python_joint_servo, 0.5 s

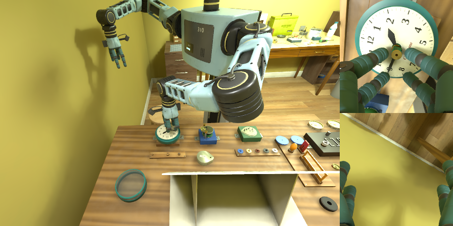R joints -20 111 22 116 108 -82 -58, 404 -349 1118, 0 0 -100, 0 100 0, 112, tips 19 -66 131, 19 66 131, -19 66 131, -19 -66 131. L joints 83 39 -111 125 -109 73 -14, 326 101 924, 0 0 -100, -24 -97 0, 19, tips 19 18 131, 19 -18 131, -19 -17 131, -19 17 131. Torso joints 790. Base. Camera 560 572 1444, -34 -69 -64, -87 49 -6
right.servo_j([-0.344, 1.941, 0.381, 2.026, 1.892, -1.432, -1.006])
right.gripper.move(0.112)
right.move_thumb(0.019, -0.066, 0.131)
right.move_index(0.019, 0.066, 0.131)
right.move_middle(-0.019, 0.066, 0.131)
right.move_ring(-0.019, -0.066, 0.131)
left.servo_j([1.457, 0.687, -1.932, 2.187, -1.905, 1.278, -0.247])
left.gripper.move(0.019)
left.move_thumb(0.019, 0.018, 0.131)
left.move_index(0.019, -0.018, 0.131)
left.move_middle(-0.019, -0.017, 0.131)
left.move_ring(-0.019, 0.017, 0.131)
torso.move(0.790)
base.move(0.000, 0.000, 0.000)

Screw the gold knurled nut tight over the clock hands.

right.servo_j([-0.349, 1.939, 0.379, 2.028, 1.887, -1.425, -1.005])
left.servo_j([1.319, 0.634, -1.789, 2.121, -1.949, 1.373, 1.045])
left.move_index(0.019, -0.017, 0.131)
left.move_ring(-0.019, 0.016, 0.131)
torso.move(0.793)
